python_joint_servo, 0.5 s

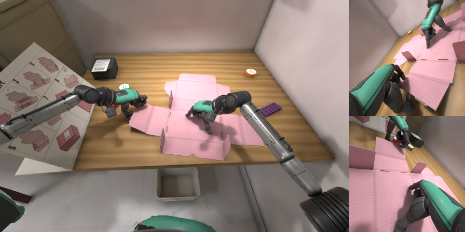R joints 35 19 -38 86 49 -66 -17, 517 -21 10, -7 8 -99, 63 78 2, 79, tips 15 -18 120, 15 108 123, 6 44 74, -10 40 66, -21 39 60. L joints 33 61 -43 99 77 -36 -19, 526 238 43, 15 -12 -98, -76 62 -20, 25, tips 16 -19 107, 16 -74 107, 6 -43 74, -10 -40 66, -21 -39 60. Torso joints 278. Base. Head 8 45. Camera 116 13 528, 63 10 -77, 15 -99 -1
right.servo_j([0.619, 0.327, -0.655, 1.507, 0.850, -1.144, -0.295])
right.gripper.move(0.079)
right.move_thumb(0.015, -0.018, 0.120)
right.move_index(0.015, 0.108, 0.123)
right.move_middle(0.006, 0.044, 0.074)
right.move_ring(-0.010, 0.040, 0.066)
right.move_little(-0.021, 0.039, 0.060)
left.servo_j([0.573, 1.062, -0.755, 1.728, 1.336, -0.631, -0.331])
left.gripper.move(0.025)
left.move_thumb(0.016, -0.019, 0.107)
left.move_index(0.016, -0.074, 0.107)
left.move_middle(0.006, -0.043, 0.074)
left.move_ring(-0.010, -0.040, 0.066)
left.move_little(-0.021, -0.039, 0.060)
torso.move(0.278)
base.move(0.000, 0.000, 0.000)
head.move(0.148, 0.788)

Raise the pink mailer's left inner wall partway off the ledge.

right.servo_j([0.615, 0.323, -0.660, 1.484, 0.848, -1.138, -0.303])
right.gripper.move(0.077)
right.move_thumb(0.014, -0.016, 0.120)
right.move_index(0.016, 0.111, 0.121)
left.servo_j([0.747, 0.997, -0.778, 1.898, 1.132, -0.840, 0.006])
left.gripper.move(0.024)
left.move_thumb(0.017, -0.019, 0.106)
left.move_middle(0.006, -0.043, 0.075)
left.move_ring(-0.010, -0.041, 0.066)
left.move_little(-0.021, -0.038, 0.059)
torso.move(0.277)
head.move(0.146, 0.787)
